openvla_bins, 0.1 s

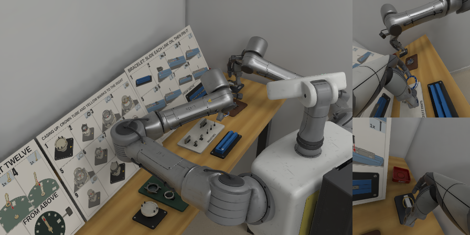R 237 -158 2065, -13 82 56, -26 -57 78, 28, tips 15 20 122, 16 81 123, 7 47 80, -11 44 71. L 172 -12 1779, 1 80 60, -29 58 -76, 23, tips 15 -22 123, 18 -74 123, 7 -48 68, -11 -47 60. Base. Camera 1120, 0 -81 -59

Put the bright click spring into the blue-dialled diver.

127 130 130 128 128 128 68 128 128 128 128 128 128 128 128 128 128 128 128 128 128 128 128 128 128 20 128 128 128 128 128 128 128 128 128 128 128 128 128 128 128
